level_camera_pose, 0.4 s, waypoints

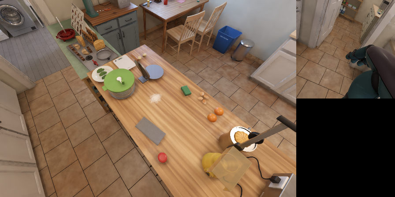R 406 600 -1132, 0 94 -33, -78 -21 -59, 96, tips 15 -12 123, 21 106 124, 4 106 125, -13 107 122, -28 104 102. Base. Camera 1852, -2 85 53, 100 2 0
R601650000500594467422479441096t500500500i500500500m500500500r500500500l500500500 B500500500

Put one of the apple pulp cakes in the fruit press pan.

B525507457
